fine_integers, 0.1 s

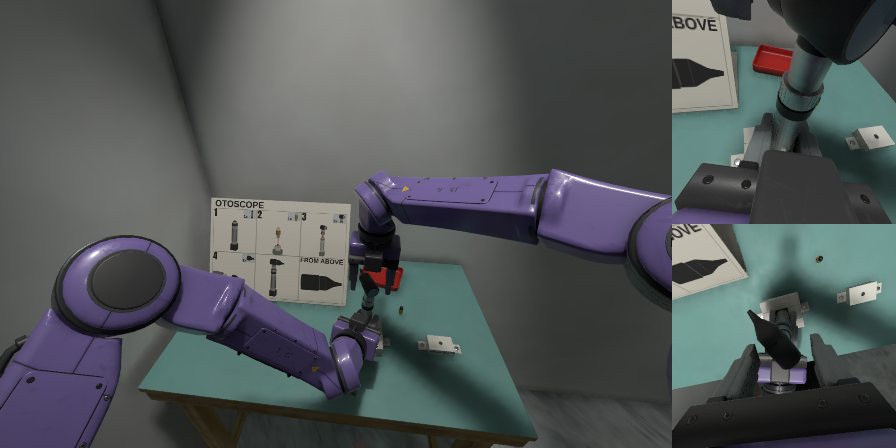R 536 -87 204, 0 0 -100, -19 -98 0, 63. L 542 -87 78, 81 -38 -45, -42 -91 0, 30. Camera 139 -3 615, 84 -2 -54, -2 -100 0
53552,-8739,20442,-31259,3064,-70,6311,54199,-8738,7816,24415,-5382,14979,2956

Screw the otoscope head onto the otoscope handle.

53573,-8737,19368,-31388,-482,-72,5731,54248,-8723,7811,24421,-5387,15009,2002
